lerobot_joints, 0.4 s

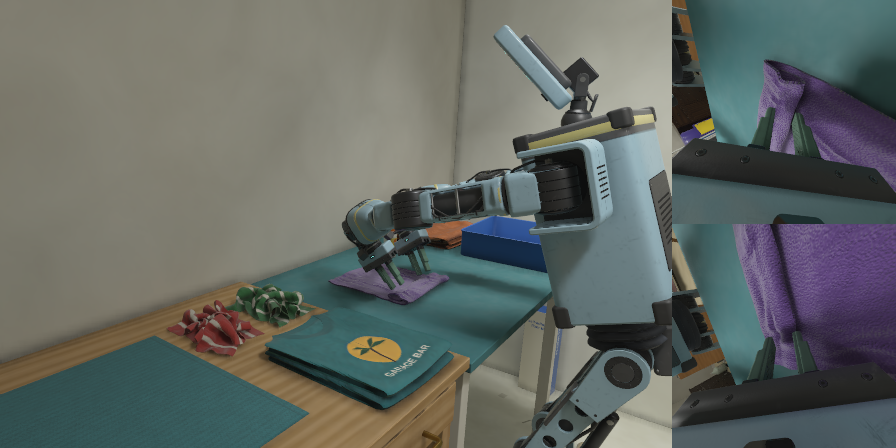R joints 94 2 -103 32 -59 95 -58, 505 -63 842, -57 20 -79, 81 0 -59, 26. L joints 94 9 -101 40 119 -95 -57, 504 102 842, -57 -20 -79, 81 1 -59, 26. Torso joints 465. Base. Camera -267 1374 1381, 60 -76 -24, -78 -62 2
{"right_j1.pos": 93.8, "right_j2.pos": 1.6, "right_j3.pos": -102.8, "right_j4.pos": 32.3, "right_j5.pos": -58.8, "right_j6.pos": 95.1, "right_j7.pos": -57.9, "right_grip.pos": 23, "left_j1.pos": 93.9, "left_j2.pos": 8.9, "left_j3.pos": -101.0, "left_j4.pos": 40.1, "left_j5.pos": 119.1, "left_j6.pos": -94.6, "left_j7.pos": -57.2, "left_grip.pos": 23, "t1.pos": 465.0, "forward.pos": 0.0, "left.pos": 0.0, "turn_left.pos": 0.0}

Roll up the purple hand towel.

{"right_j1.pos": 98.8, "right_j2.pos": 9.4, "right_j3.pos": -103.2, "right_j4.pos": 50.7, "right_j5.pos": -62.1, "right_j6.pos": 85.6, "right_j7.pos": -50.1, "right_grip.pos": 32, "left_j1.pos": 98.7, "left_j2.pos": 15.6, "left_j3.pos": -102.2, "left_j4.pos": 55.7, "left_j5.pos": 116.6, "left_j6.pos": -85.7, "left_j7.pos": -50.9, "left_grip.pos": 31, "t1.pos": 464.6, "forward.pos": 0.0, "left.pos": 0.0, "turn_left.pos": 0.0}
